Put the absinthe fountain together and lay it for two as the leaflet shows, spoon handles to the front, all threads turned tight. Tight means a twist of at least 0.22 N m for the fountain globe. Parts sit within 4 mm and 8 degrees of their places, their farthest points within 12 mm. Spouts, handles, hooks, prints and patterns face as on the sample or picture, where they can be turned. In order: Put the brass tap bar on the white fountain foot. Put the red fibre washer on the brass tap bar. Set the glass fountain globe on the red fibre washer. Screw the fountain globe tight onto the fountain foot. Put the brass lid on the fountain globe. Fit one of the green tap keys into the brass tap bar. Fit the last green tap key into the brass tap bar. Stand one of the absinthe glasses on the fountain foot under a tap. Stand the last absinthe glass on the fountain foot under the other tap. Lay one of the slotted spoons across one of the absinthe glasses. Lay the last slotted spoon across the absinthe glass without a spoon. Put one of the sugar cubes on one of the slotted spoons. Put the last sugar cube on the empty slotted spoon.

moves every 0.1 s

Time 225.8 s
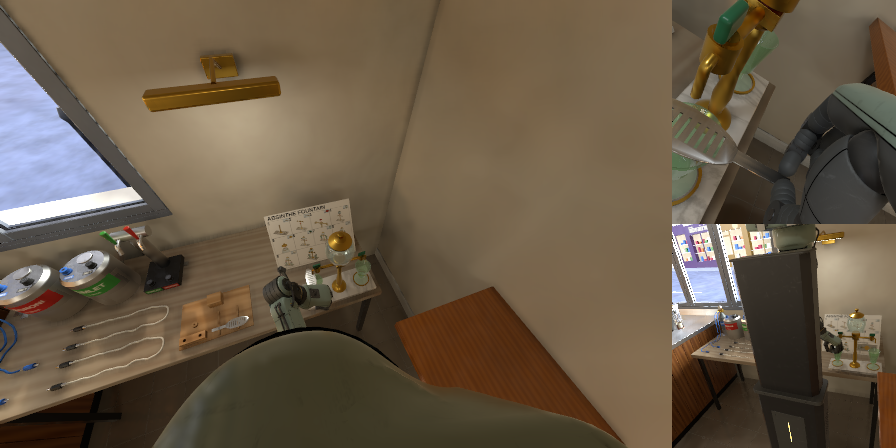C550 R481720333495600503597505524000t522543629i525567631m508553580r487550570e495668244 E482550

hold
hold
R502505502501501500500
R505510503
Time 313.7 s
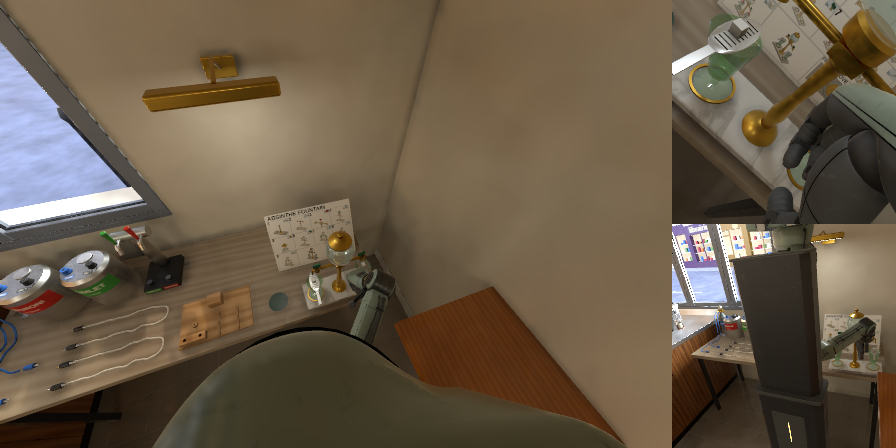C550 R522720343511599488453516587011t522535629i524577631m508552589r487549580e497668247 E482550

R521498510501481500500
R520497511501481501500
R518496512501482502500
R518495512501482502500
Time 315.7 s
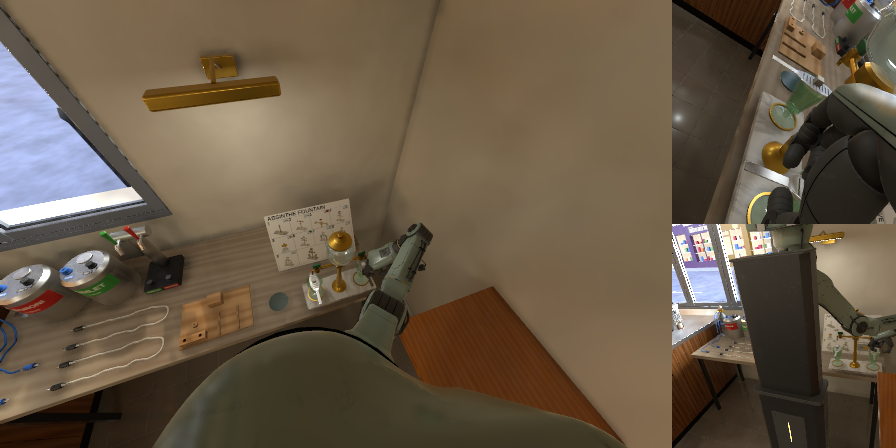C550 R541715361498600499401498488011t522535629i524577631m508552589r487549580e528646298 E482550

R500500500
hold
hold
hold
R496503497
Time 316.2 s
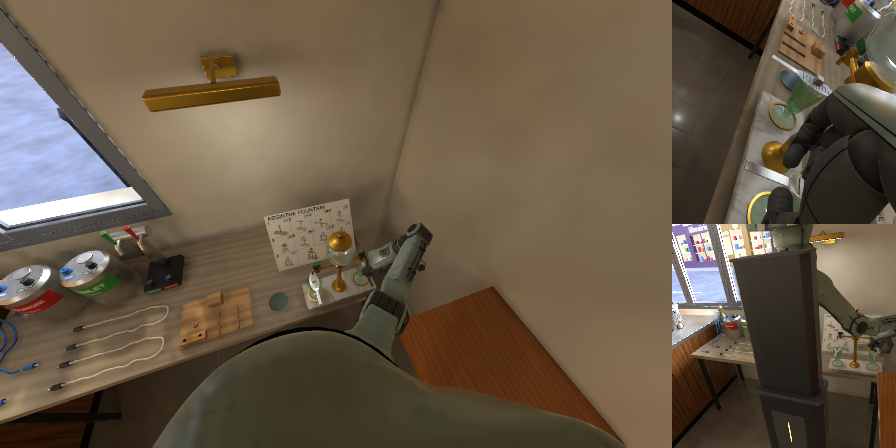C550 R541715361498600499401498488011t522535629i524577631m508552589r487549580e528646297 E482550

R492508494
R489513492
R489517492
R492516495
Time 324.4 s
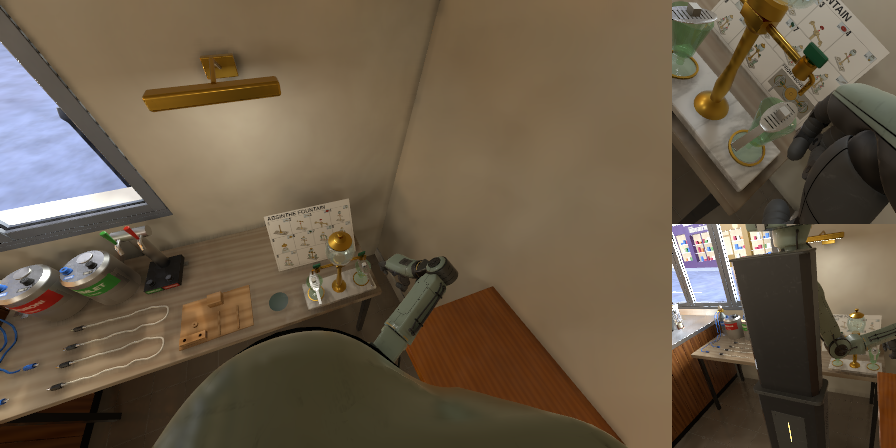C550 R555709353499600500437500578027t522524629i522588631m508552589r487548579e520661269 E482550

hold
hold
hold
hold
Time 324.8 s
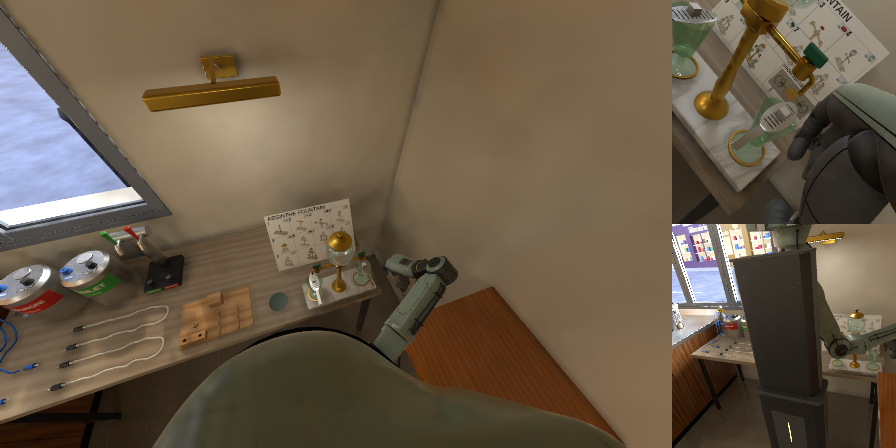C550 R555709353500600500437500578027t522524629i522588631m508552589r487548579e520661270 E482550

hold
hold
hold
hold
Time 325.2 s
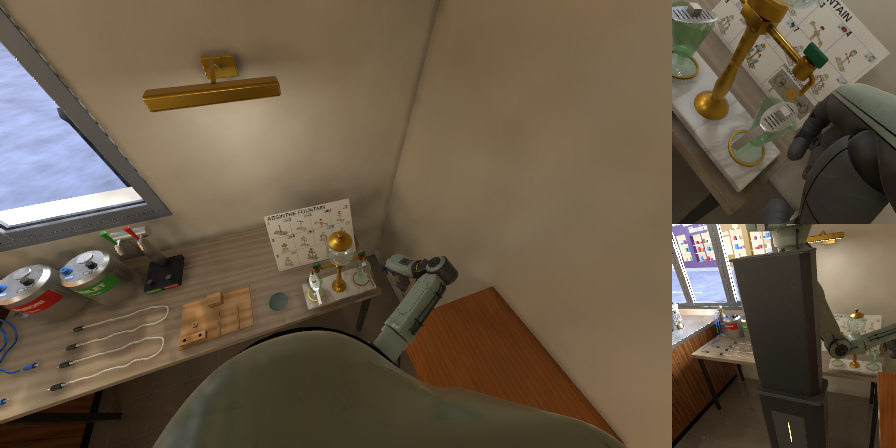C550 R555709353500600500437500578027t522524629i522588631m508552589r487548579e520661270 E482550

done
